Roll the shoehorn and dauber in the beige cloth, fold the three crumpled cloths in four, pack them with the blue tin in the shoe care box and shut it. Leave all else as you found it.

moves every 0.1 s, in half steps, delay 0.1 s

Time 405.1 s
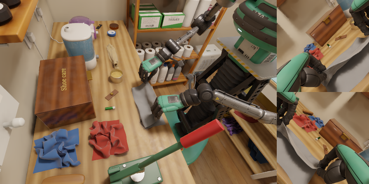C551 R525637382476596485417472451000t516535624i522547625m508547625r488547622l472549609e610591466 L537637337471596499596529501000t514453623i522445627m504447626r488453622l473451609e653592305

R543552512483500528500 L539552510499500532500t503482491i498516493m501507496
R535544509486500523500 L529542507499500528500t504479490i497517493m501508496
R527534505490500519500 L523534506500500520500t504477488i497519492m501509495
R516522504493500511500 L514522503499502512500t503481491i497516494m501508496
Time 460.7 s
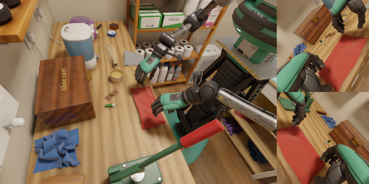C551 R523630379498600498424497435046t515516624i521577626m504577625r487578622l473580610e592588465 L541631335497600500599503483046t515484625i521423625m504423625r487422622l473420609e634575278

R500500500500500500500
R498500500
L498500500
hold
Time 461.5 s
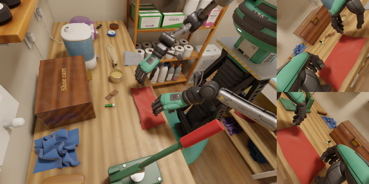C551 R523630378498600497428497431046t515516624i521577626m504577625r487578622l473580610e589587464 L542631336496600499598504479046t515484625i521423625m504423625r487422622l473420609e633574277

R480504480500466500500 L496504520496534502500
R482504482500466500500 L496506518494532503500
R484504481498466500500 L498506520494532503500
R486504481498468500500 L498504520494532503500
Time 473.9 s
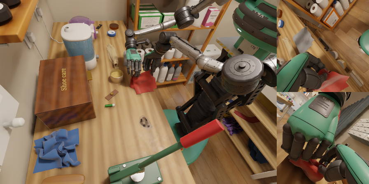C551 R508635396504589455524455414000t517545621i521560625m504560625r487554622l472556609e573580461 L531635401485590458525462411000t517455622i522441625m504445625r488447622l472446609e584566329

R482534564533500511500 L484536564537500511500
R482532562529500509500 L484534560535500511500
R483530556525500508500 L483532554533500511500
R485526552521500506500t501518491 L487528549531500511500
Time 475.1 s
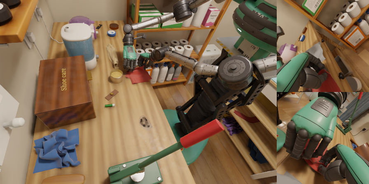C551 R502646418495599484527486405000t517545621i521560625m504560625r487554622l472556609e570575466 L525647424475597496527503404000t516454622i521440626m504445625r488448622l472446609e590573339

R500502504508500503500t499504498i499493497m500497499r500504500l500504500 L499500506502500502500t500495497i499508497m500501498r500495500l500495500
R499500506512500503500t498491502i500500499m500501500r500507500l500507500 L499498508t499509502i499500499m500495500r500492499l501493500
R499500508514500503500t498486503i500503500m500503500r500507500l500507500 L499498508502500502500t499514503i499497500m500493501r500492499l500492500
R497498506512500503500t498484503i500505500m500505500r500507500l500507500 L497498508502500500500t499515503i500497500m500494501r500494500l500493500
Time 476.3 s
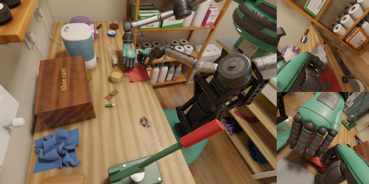C551 R500645426493600494527496404033t515523625i521571625m504571625r487572622l472573609e570573469 L524642426474596498527505404032t515477624i521429625m504429626r487428621l472426609e589573339

R493440529498500500500 L521448464502500498500
R495444531496504498500 L524452454502496496500e495496424
R502460522498512496500 L516464452501488494500r500499500e496492434
R507476515500518496500 L510474455501484494500
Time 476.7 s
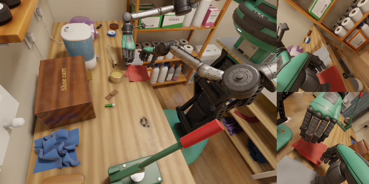C551 R499635431493600493524494403040t514519625i521574625m504574626r487575622l472577609e571570475 L528633418476597498530505405040t515481624i521426625m504426626r487426621l472423609e588572325

R507482515500520498500 L506478457501480494500
R509484511500524498500 L506480453502478496500
R514486503500530498500 L505486447504472496500
R518488496500534498500e536488539 L502490442504468496500
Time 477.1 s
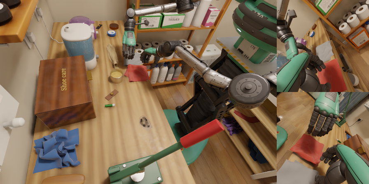C551 R501631434494600494507494400040t514519625i521574625m504574626r487575622l472577609e577569482 L529629409480598496545506411040t515481624i521426625m504426626r487425621l472423609e592574316

R518488494500536498500 L502490442504468496500
R516488494500538496500 L500490442504468496500
R516490494498538496500 L502492442504466496500
R516488494498538498500 L502492442506466495500
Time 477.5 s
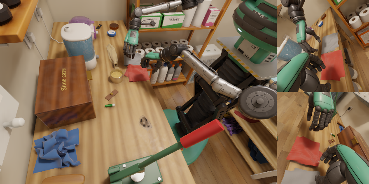C551 R504629432495600495481494402040t515519625i521574625m504574626r487575622l472577609e584566489 L530628397484599495564507424040t515481624i521426625m504426626r487425621l472423609e598577309

R518488494500536498500 L500490442506466495500
R518488494500536498500 L500490440504468496500
R516490494500536498500 L502490442504468496500e523504470
R516490496498538498500 L502488440504468496500
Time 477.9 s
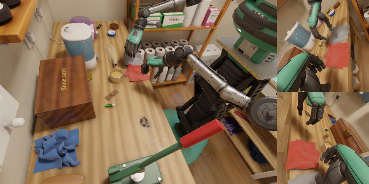C551 R507627431495600496457494410040t515519625i521574625m504574626r487575622l472577609e589562494 L530626385488599495580507441040t515481624i521426625m504426626r487425621l472423609e604579302

R516488494498538498500 L502490442503466494500
R516488494500538496500 L500490442504466496500
R518488494500536496500 L502490442504468496500
R514490495500530498500 L501492452504474496500
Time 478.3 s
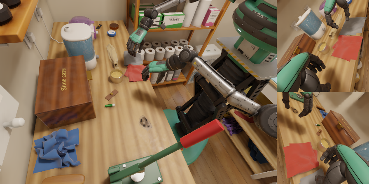C551 R511625430496600496435495424040t515519625i521574625m504574626r487575622l472577609e593557498 L531624373492600496592506461040t515481624i521426625m504426626r487425621l472423609e609580297

L500496474502486498500
hold
hold
hold
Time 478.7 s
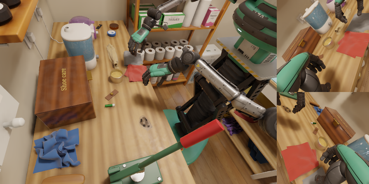C551 R512624430496600496430495429040t515519625i521574625m504574626r487575622l472577609e594557499 L531623370493600497594505467040t515481624i521426625m504426626r487425621l472423609e610580296

hold
L502498500
hold
R502498500
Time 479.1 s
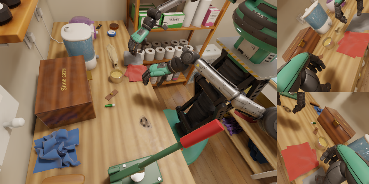C551 R512624430496600496430495428040t515519625i521574625m504574626r487575622l472577609e594557499 L531623370493600497594505467040t515481624i521426625m504426626r487425621l472423609e610580296

hold
hold
hold
R498508496498486500500t500507500i500495500m500494500r500495500l500494500
R495516494498472498500
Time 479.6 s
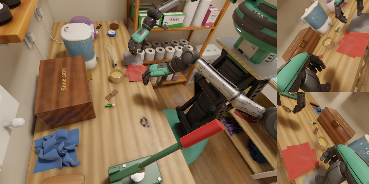C551 R512624430496600496431495428040t515519625i521574625m504574626r487575622l472577609e594557499 L531623370494600497594505467040t515481624i521426625m504426626r487425621l472423609e610580296

R491520493498462498500i500495500m500494500r500495500l500494500
R491520493498462500500t501504499i500499499m500499499r500497500
R493520493498462500500t501509498i500495499m500497499r500498500
R495520492498462500500t500501500i500498500m500499500
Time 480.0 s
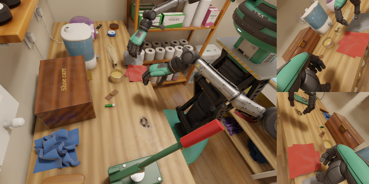C551 R510628428498600494450494413027t515527624i521569625m504568625r487569622l472570609e590561495 L531623370494600497594505467040t515481624i521426625m504426626r487425621l472423609e610580296

R495520492498462498500t500498501
R493520493498462500500
R497520494498464500500t500498500
R502518498500468498500
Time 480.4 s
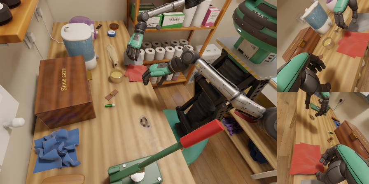C551 R509632427500600492475493404025t515527625i521567625m504567625r487568622l472570609e585567489 L531623370493600497594505467040t515481624i521426625m504426626r487425621l472423609e610580296

R506518499500470498500
R504518500500470498500
R506520499500470500500
R504518498500470498500
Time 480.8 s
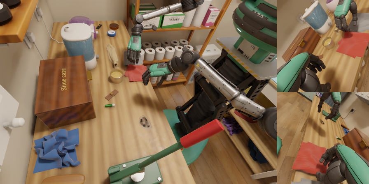C551 R510636427503600492496492400025t515527624i521567625m504567625r487568622l472570609e581570483 L531623370493600497594505467040t515481624i521426625m504426626r487425621l472423609e610580296

R506518499500470498500
R504520500500472498500
R504534500502482500500
R502544498
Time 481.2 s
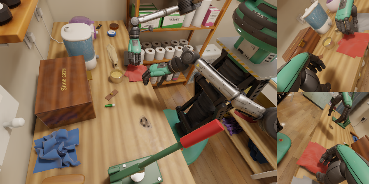C551 R511641427505600493516492402025t515527624i521567625m504567625r487568622l472570609e576572478 L531623370493600497594505467040t515481624i521426625m504426626r487425621l472423609e610580296

R502544496
R502534498500500500500
R500518500
R500506500m500501500
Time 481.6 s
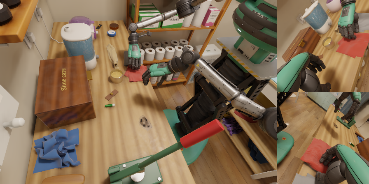C551 R511648426505600493517493402025t515526624i521567625m504567625r487568622l472570609e575574475 L531623370493600497594505467040t515481624i521426625m504426626r487425621l472423609e610580296

hold
hold
R500504498498500500500t500501500r500495500l500496500
R498502496496500498500t500508499i500497500m500499500r500494500l500495500
R500502496494500499500t501516496i500492498m500496499
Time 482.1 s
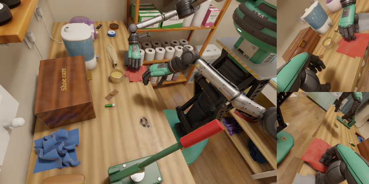C551 R511648426504600492517492402026t516526624i521567625m504567625r487566622l472568609e575574474 L531623370493600497594505467040t515481624i521426625m504426626r487425621l472423609e610580296

R500502496492500499500t501518495i500491498m500496499l501497500
R500500496490502499500t502521492i499488496m500494498r500498500l501497500
R500500496490500497500t502518493i499489497m500494499r500498500
R502500498488500497500m500495499r500497500l500497500
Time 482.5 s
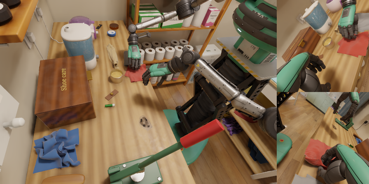C551 R511649425506599487516486402002t517543620i521559623m504561623r487562622l473563609e575575473 L531623370494600497594505467040t515481624i521426625m504426626r487425621l472423609e610580296

R502498498486500497500t501513494i500490497m500495499r500497500
R502498498486500497500t501514494i500489497m500495499r500497500l500497500
R500498496486500497500t501515494m500495499r500497500l500497500
R500498496486500497500t501515493i500488496m500495499
